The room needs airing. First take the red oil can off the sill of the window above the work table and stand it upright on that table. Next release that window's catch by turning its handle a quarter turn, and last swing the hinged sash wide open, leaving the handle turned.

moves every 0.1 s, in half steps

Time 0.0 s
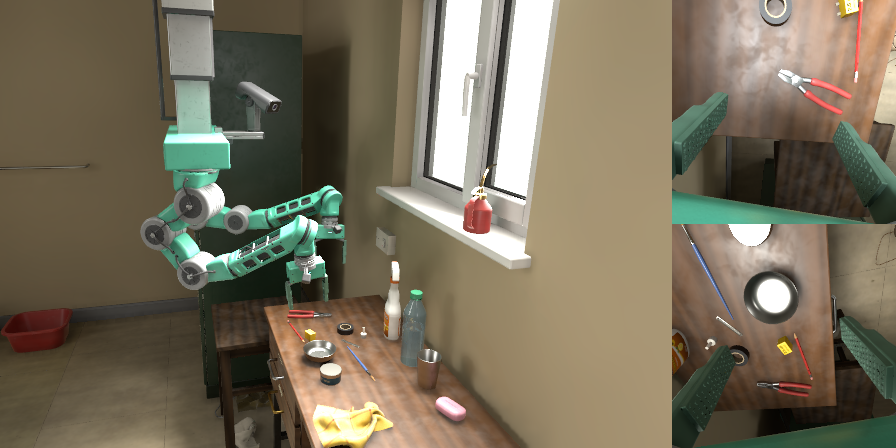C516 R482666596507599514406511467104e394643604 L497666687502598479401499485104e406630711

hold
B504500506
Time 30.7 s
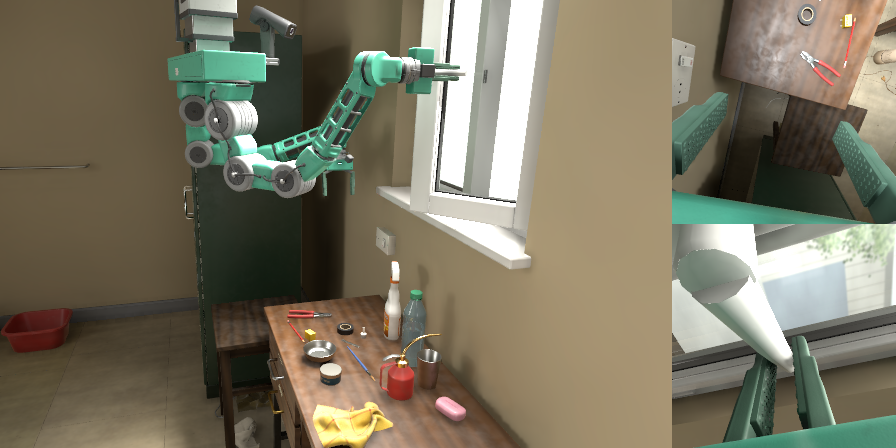C516 R582489576595501531501400501016e471564587 L505603713506598480405499468104e411567720

R472494422502468500500
R478494419502468500500
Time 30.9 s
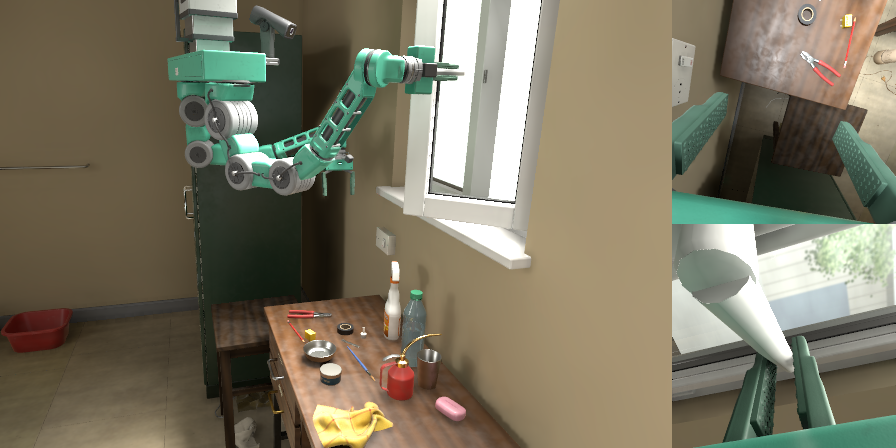C516 R579489569590501544500400501016e471560580 L505603713506598480405499468104e411567720

R484494417502468500500
R490494417502468500500
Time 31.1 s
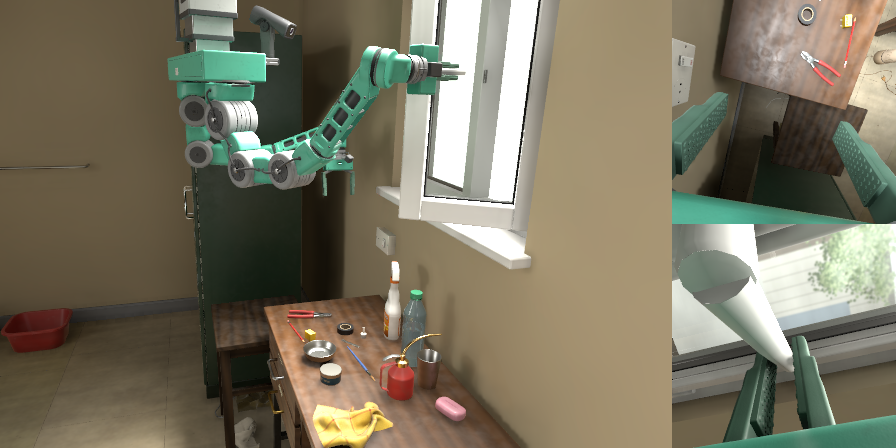C516 R577489561583500556500400501016e471555572 L505603713506598480405499468104e411567720

R496494420502470500500
R501492428502472500500
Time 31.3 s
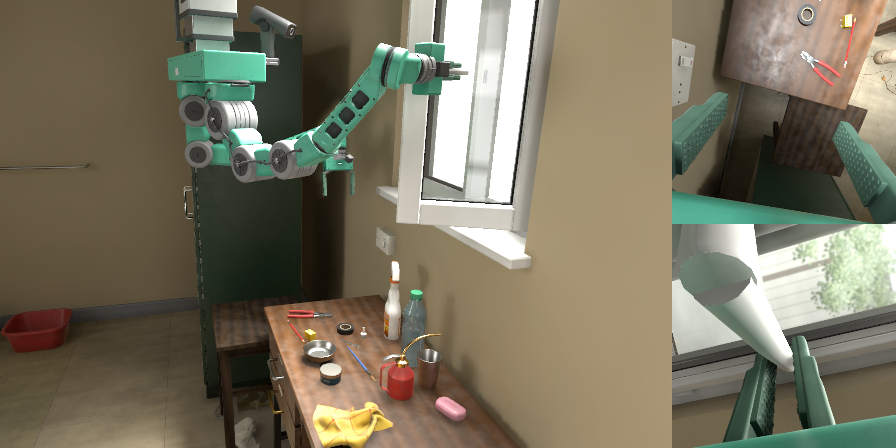C516 R576489555577500564500400500016e473547565 L505603713506598480405499468104e411567720

R505492435500476500500
R508492445500482500500
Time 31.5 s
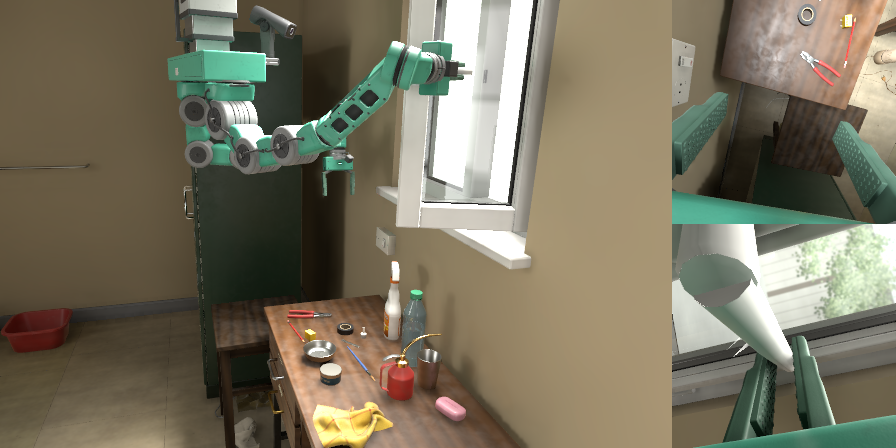C516 R576489547567500574500400501016e475537560 L505603713506598480405499468104e411567720

R509492455502486500500
R509492463502490500500
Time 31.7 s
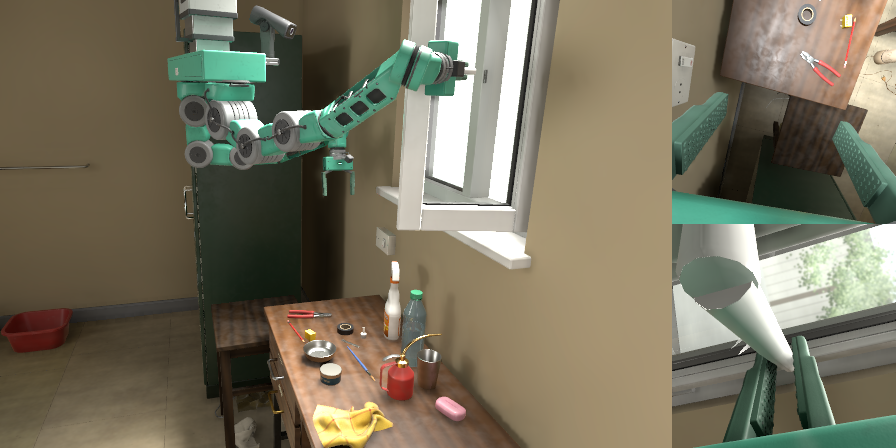C516 R576489544564500577500400500016e476527557 L505603713506598480405499468104e411567720

R508492471500492500500
hold
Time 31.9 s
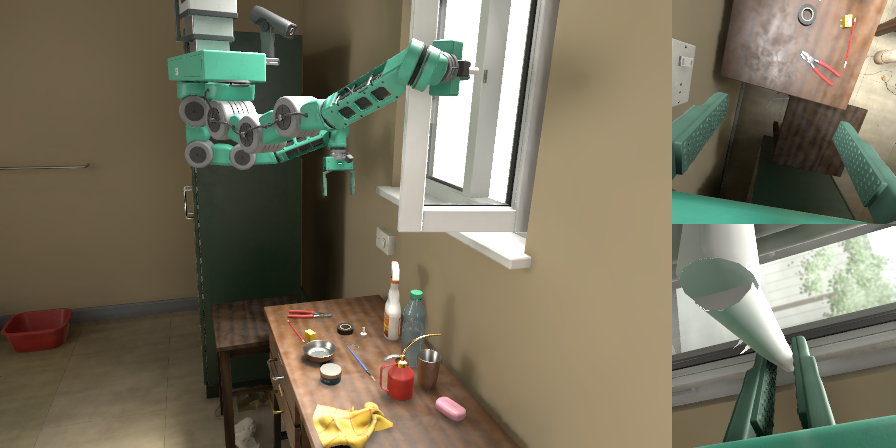C516 R577489540560500580500400501016e477519555 L505603713506598480405499468104e411567720

hold
hold
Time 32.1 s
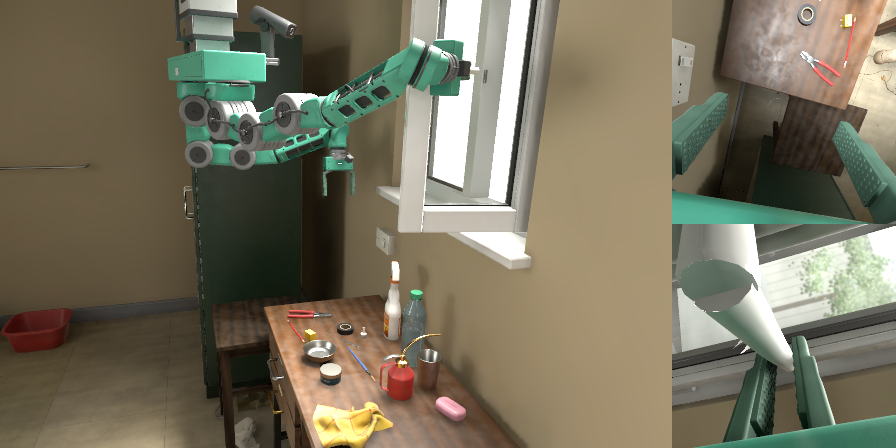C516 R577489540560500580500400501016e477517555 L505603713506598480405499468104e411567720

R504492498502502500500
hold
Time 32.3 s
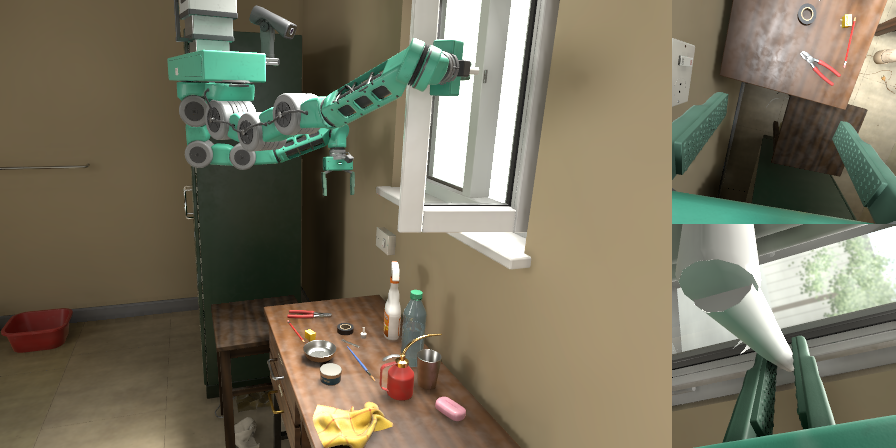C516 R577489540560500580500400501016e477517555 L505603713506598480405499468104e411567720

hold
hold
R504500498502502500540
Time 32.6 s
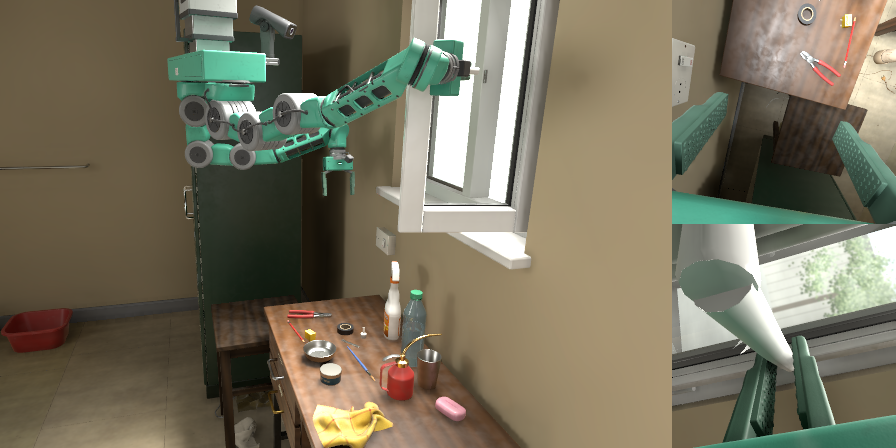C516 R577489540560500580500400501016e477517555 L505603713506598480405499468104e411567720

R504500498502502500540
R504500498502502500540
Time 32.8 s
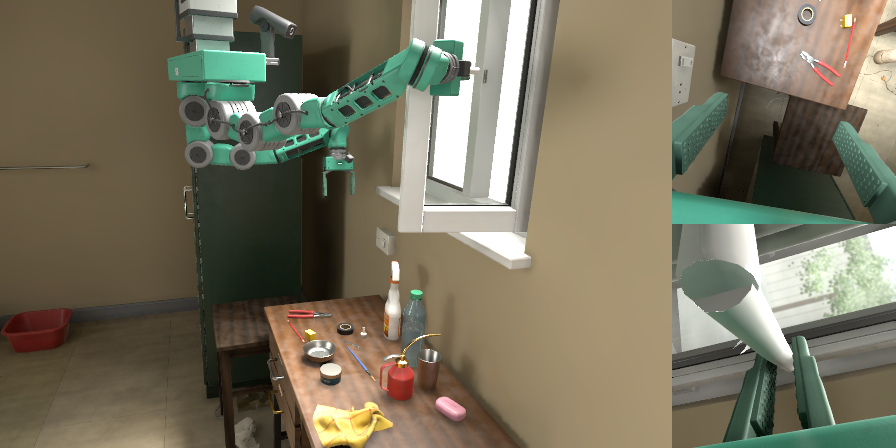C516 R577489540560500580500400501016e477517555 L505603713506598480405499468104e411567720

R504500498502502500540
R504500498502502500540
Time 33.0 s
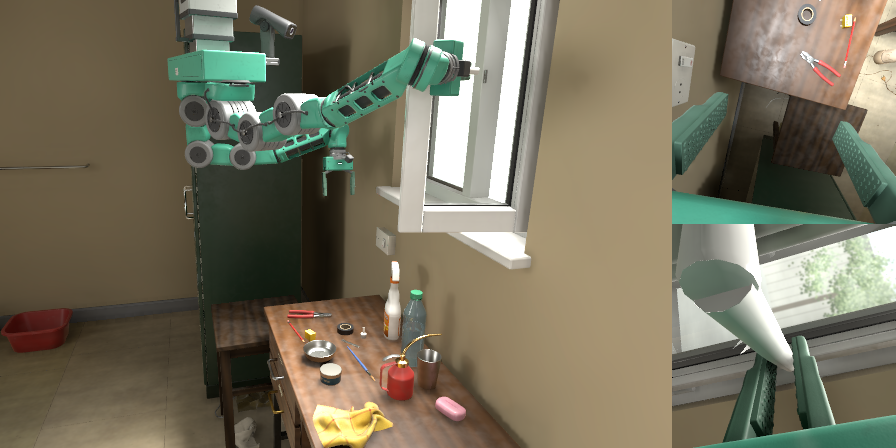C516 R577489540560500580500400500018e477517555 L505603713506598480405499468104e411567720

R504502500500502500540
R502504500500502500535
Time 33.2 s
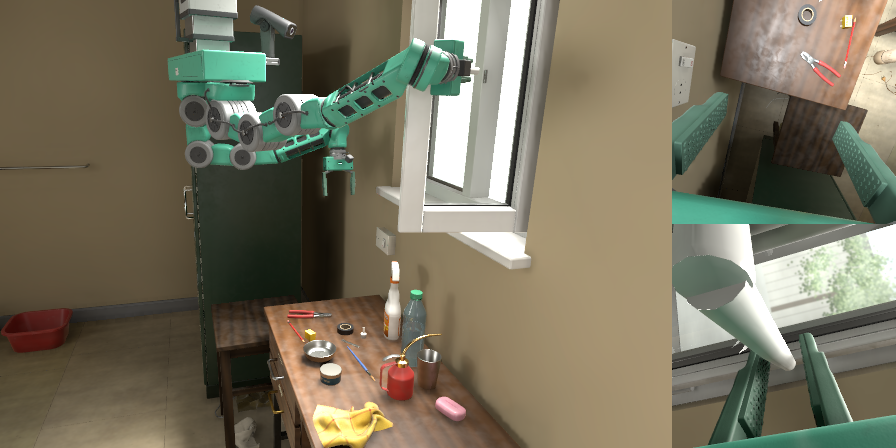C516 R577489540560500580500400500029e477517555 L505603713506598480405499468104e411567720

hold
hold
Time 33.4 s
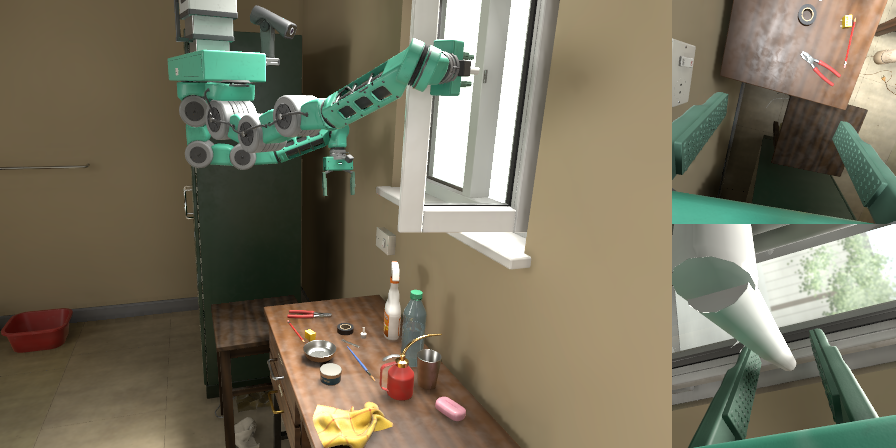C516 R577489540561500579500400500051e477518555 L505603713506598480405499468104e411567720

hold
hold
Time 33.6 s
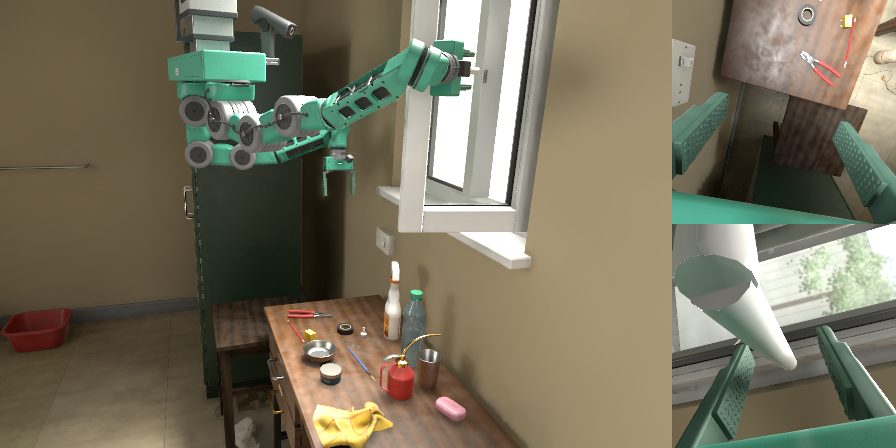C516 R577489540561500579500400500060e477518555 L505603713506598480405499468104e411567720

hold
R494500494500504500500
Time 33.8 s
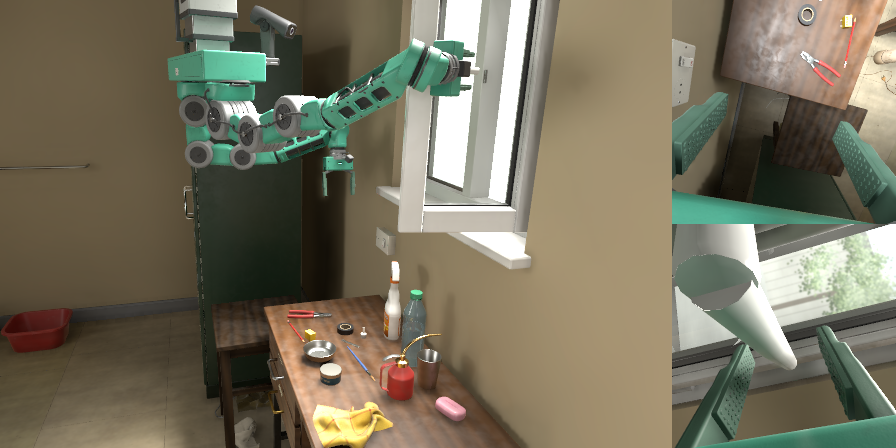C516 R577489540561500579500400500060e477518555 L505603713506598480405499468104e411567720

R481500485500510500500
R464502477500518502500
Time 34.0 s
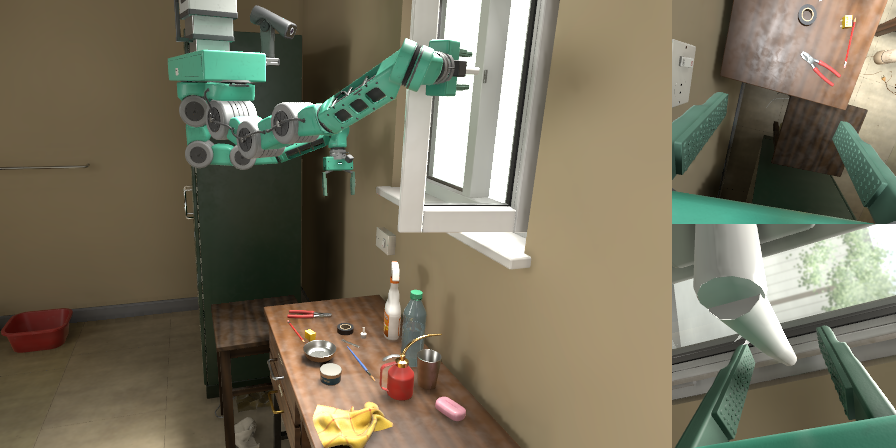C516 R575489538565500576500400500060e475522555 L505603713506598480405499468104e411567720

R452500470500524500500
R439500469500530500500
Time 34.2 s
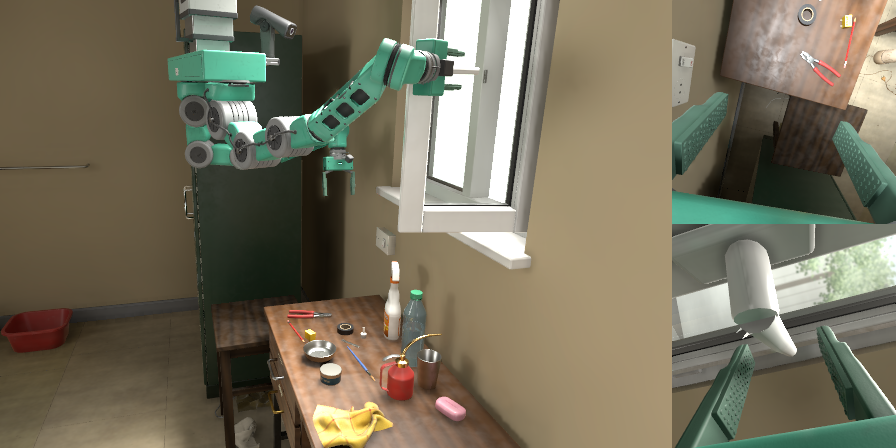C516 R571489536570500572500400500060e472531555 L505603713506598480405499468104e411567720

R427500467500534500500
R419500470502536500500
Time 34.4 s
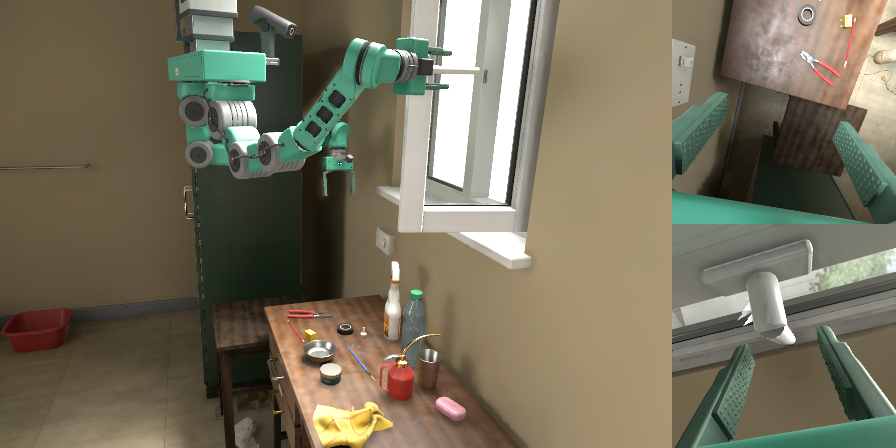C516 R563489532578501562500400501060e466541556 L505603713506598480405499468104e411567720

R420500472502536498500
R422500478500534498500
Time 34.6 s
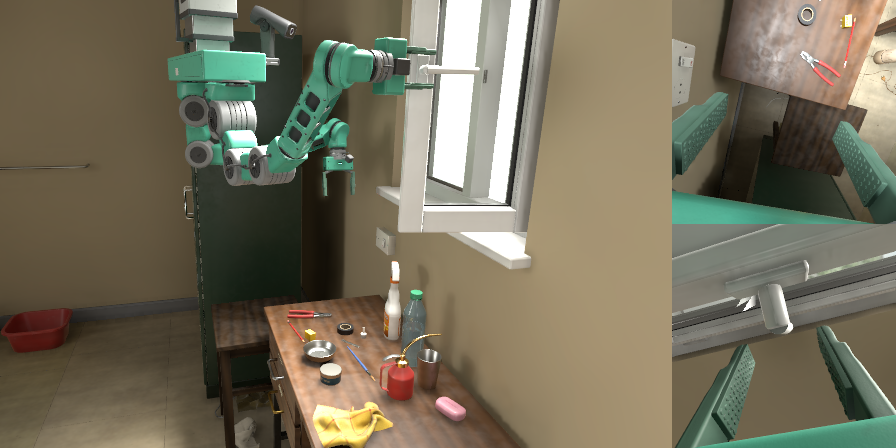C516 R552489528588500548500400500060e459550558 L505603713506598480405499468104e411567720

R429500485500528500500
R439500489500524500500
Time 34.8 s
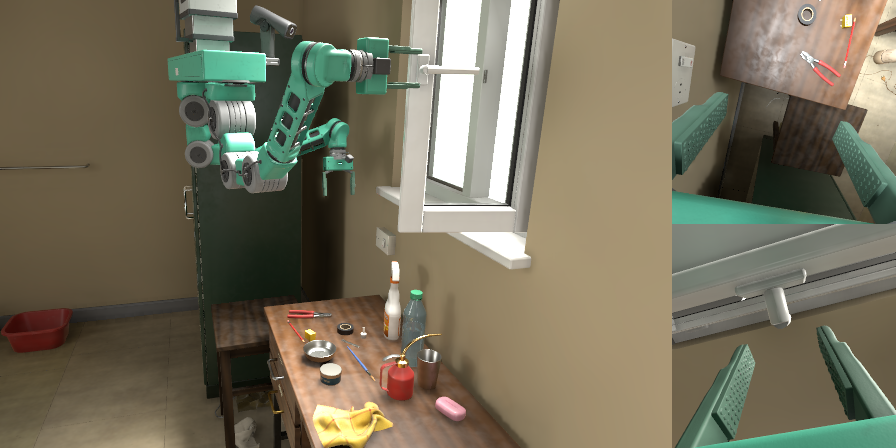C516 R547489527591500541500400500060e454555560 L505603713506598480405499468104e411567720

R453502490500518500500
R469500492500512500500
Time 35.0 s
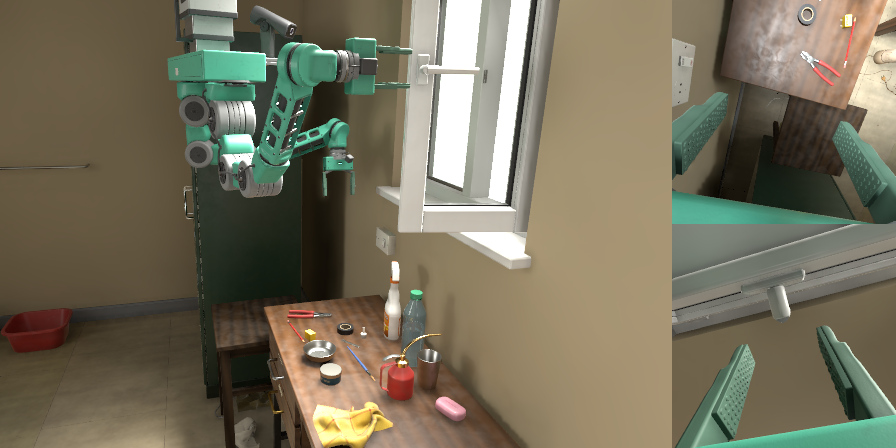C516 R541489526594500533500400500060e451559561 L505603713506598480405499468104e411567720

hold
R498500500
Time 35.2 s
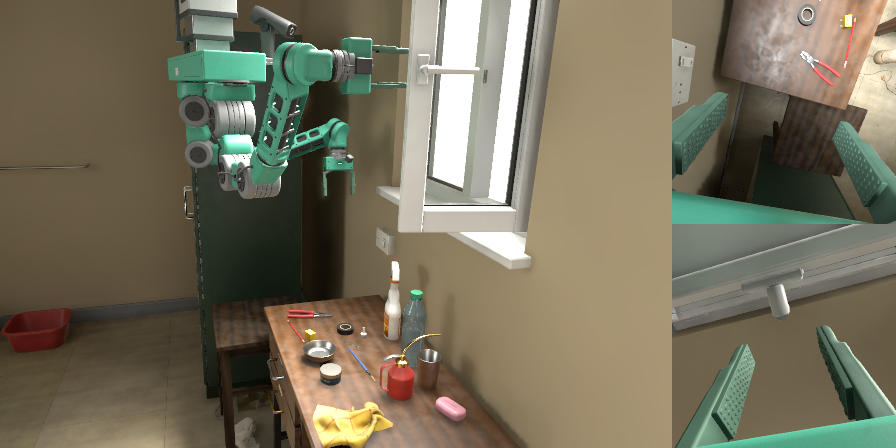C516 R540489526595500532500400500060e450560562 L505603713506598480405499468104e411567720

hold
hold
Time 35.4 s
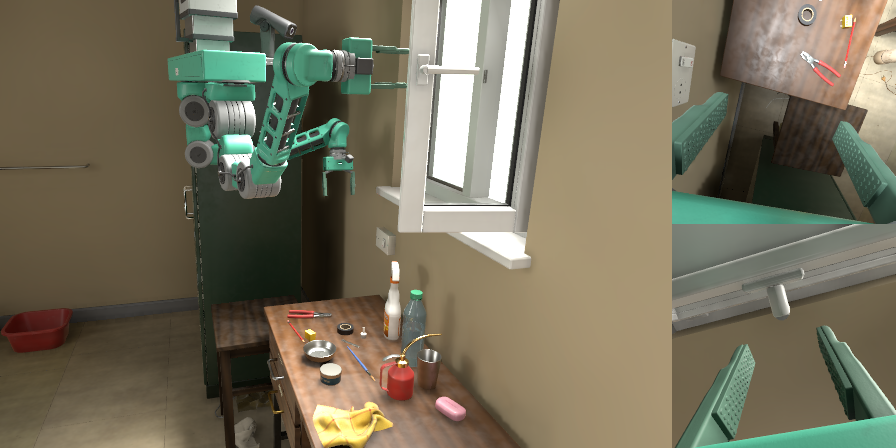C516 R540489526595500532500400500060e450560562 L505603713506598480405499468104e411567720

hold
hold
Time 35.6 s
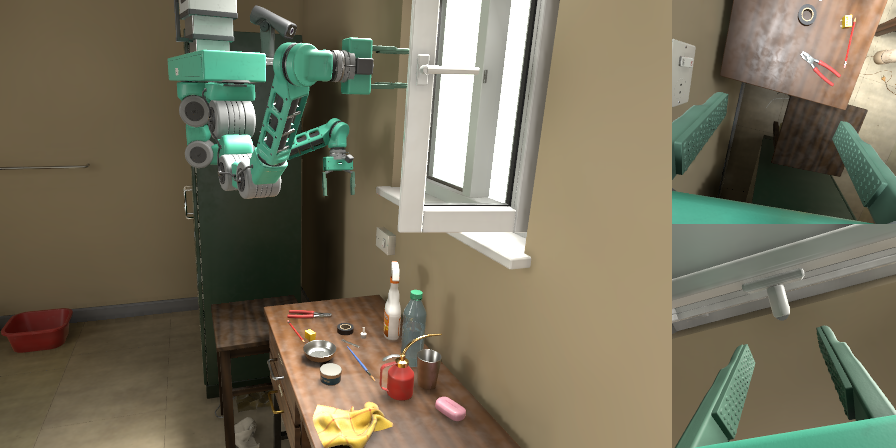C516 R540489526595500532500400500060e450560562 L505603713506598480405499468104e411567720

hold
hold
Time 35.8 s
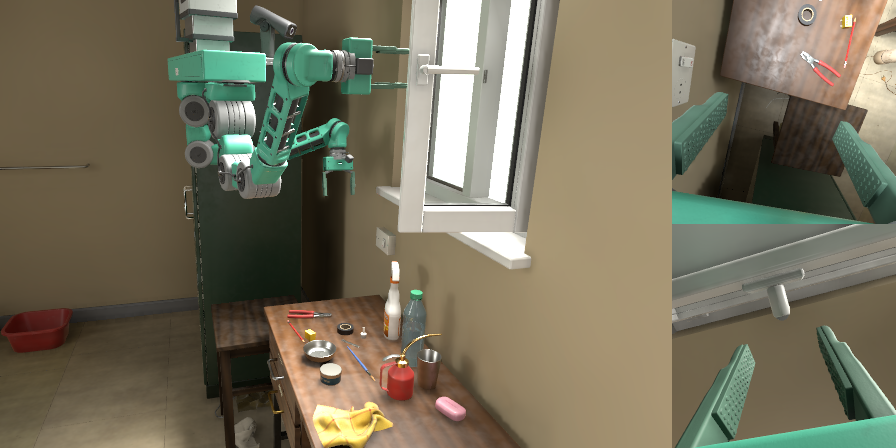C516 R540489526595500532500400500060e450560562 L505603713506598480405499468104e411567720

done
